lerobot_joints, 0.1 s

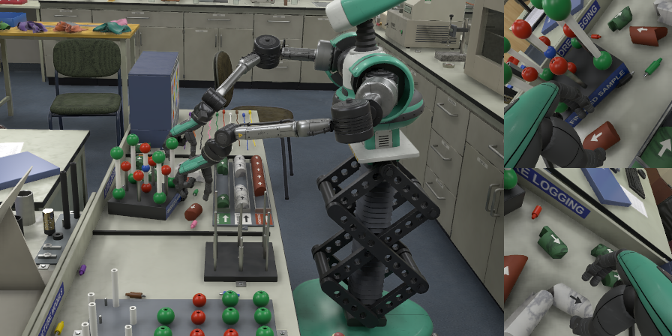R joints 103 13 -114 76 -120 61 -94, 626 -6 860, 1 0 -100, 99 -14 1, 51, tips 15 14 124, 24 80 126, 7 80 125, -9 41 66, -21 39 59. L joints 94 70 -100 95 87 -39 2, 566 313 865, 0 -1 -100, -91 42 -1, 51, tips 15 -14 124, 24 -80 126, 7 -80 125, -10 -40 66, -22 -39 60. Torso joints 234. Base. Camera 492 1932 1562, -5 -93 -36, -100 4 3
{"right_j1.pos": 102.6, "right_j2.pos": 12.8, "right_j3.pos": -113.6, "right_j4.pos": 75.8, "right_j5.pos": -119.5, "right_j6.pos": 60.7, "right_j7.pos": -94.1, "right_grip.pos": 53, "right_thumb_x.pos": 15.0, "right_thumb_y.pos": 13.9, "right_thumb_z.pos": 124.3, "right_index_x.pos": 23.5, "right_index_y.pos": 79.7, "right_index_z.pos": 125.6, "right_middle_x.pos": 6.5, "right_middle_y.pos": 80.1, "right_middle_z.pos": 125.3, "right_ring_x.pos": -9.5, "right_ring_y.pos": 40.7, "right_ring_z.pos": 65.9, "right_little_x.pos": -21.1, "right_little_y.pos": 38.9, "right_little_z.pos": 59.4, "left_j1.pos": 93.7, "left_j2.pos": 69.7, "left_j3.pos": -99.7, "left_j4.pos": 95.2, "left_j5.pos": 86.5, "left_j6.pos": -39.3, "left_j7.pos": 1.5, "left_grip.pos": 53, "left_thumb_x.pos": 14.7, "left_thumb_y.pos": -14.1, "left_thumb_z.pos": 124.4, "left_index_x.pos": 23.7, "left_index_y.pos": -79.8, "left_index_z.pos": 125.7, "left_middle_x.pos": 6.7, "left_middle_y.pos": -79.8, "left_middle_z.pos": 125.5, "left_ring_x.pos": -9.8, "left_ring_y.pos": -40.2, "left_ring_z.pos": 65.8, "left_little_x.pos": -21.5, "left_little_y.pos": -39.3, "left_little_z.pos": 59.6, "t1.pos": 234.1, "forward.pos": 0.0, "left.pos": 0.0, "turn_left.pos": 0.0}

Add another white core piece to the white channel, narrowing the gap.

{"right_j1.pos": 102.6, "right_j2.pos": 12.8, "right_j3.pos": -113.6, "right_j4.pos": 75.9, "right_j5.pos": -119.6, "right_j6.pos": 60.7, "right_j7.pos": -94.0, "right_grip.pos": 53, "right_thumb_x.pos": 15.0, "right_thumb_y.pos": 13.7, "right_thumb_z.pos": 124.3, "right_index_x.pos": 23.5, "right_index_y.pos": 79.9, "right_index_z.pos": 125.7, "right_middle_x.pos": 6.5, "right_middle_y.pos": 80.1, "right_middle_z.pos": 125.3, "right_ring_x.pos": -9.5, "right_ring_y.pos": 40.7, "right_ring_z.pos": 65.9, "right_little_x.pos": -20.5, "right_little_y.pos": 39.0, "right_little_z.pos": 58.8, "left_j1.pos": 93.4, "left_j2.pos": 69.4, "left_j3.pos": -100.3, "left_j4.pos": 94.6, "left_j5.pos": 81.3, "left_j6.pos": -39.3, "left_j7.pos": 9.7, "left_grip.pos": 53, "left_thumb_x.pos": 14.7, "left_thumb_y.pos": -14.0, "left_thumb_z.pos": 124.4, "left_index_x.pos": 23.7, "left_index_y.pos": -79.9, "left_index_z.pos": 125.7, "left_middle_x.pos": 6.7, "left_middle_y.pos": -80.4, "left_middle_z.pos": 125.4, "left_ring_x.pos": -9.9, "left_ring_y.pos": -39.9, "left_ring_z.pos": 65.1, "left_little_x.pos": -21.4, "left_little_y.pos": -38.6, "left_little_z.pos": 58.9, "t1.pos": 234.1, "forward.pos": 0.0, "left.pos": -0.1, "turn_left.pos": 0.0}
